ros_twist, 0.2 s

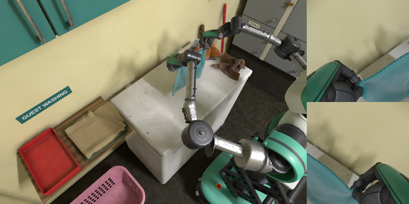R 626 -102 1145, 7 13 -99, 99 8 8, 0, tips 17 47 122, 24 55 127, 8 53 126, -12 47 122, -28 49 110. L 626 108 1144, 7 -15 -99, -99 8 -8, 0, tips 18 -49 121, 21 -59 126, 4 -49 123, -12 -48 122, -28 -50 109. Base. Camera 143 675 1906, 44 -35 -83, -67 -74 -4

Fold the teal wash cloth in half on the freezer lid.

right_twist: {linear: {x: 0.000, y: 0.000, z: 0.000}, angular: {x: 0.00, y: 0.00, z: 0.00}}
right_gripper: {position: 0.000}
right_thumb: {thumb_x: 0.000, thumb_y: 0.000, thumb_z: 0.000}
right_index: {index_x: 0.000, index_y: 0.000, index_z: 0.000}
right_middle: {middle_x: 0.000, middle_y: 0.000, middle_z: 0.000}
right_ring: {ring_x: 0.000, ring_y: 0.000, ring_z: 0.000}
right_little: {little_x: 0.000, little_y: 0.000, little_z: 0.000}
left_twist: {linear: {x: 0.000, y: 0.000, z: 0.000}, angular: {x: 0.00, y: 0.00, z: 0.00}}
left_gripper: {position: 0.000}
left_thumb: {thumb_x: 0.000, thumb_y: 0.000, thumb_z: 0.000}
left_index: {index_x: 0.000, index_y: 0.000, index_z: 0.000}
left_middle: {middle_x: 0.000, middle_y: 0.000, middle_z: 0.000}
left_ring: {ring_x: 0.000, ring_y: 0.000, ring_z: 0.000}
left_little: {little_x: 0.000, little_y: 0.000, little_z: 0.000}
cmd_vel: {linear: {x: 0.000, y: 0.000}, angular: {z: 0.00}}
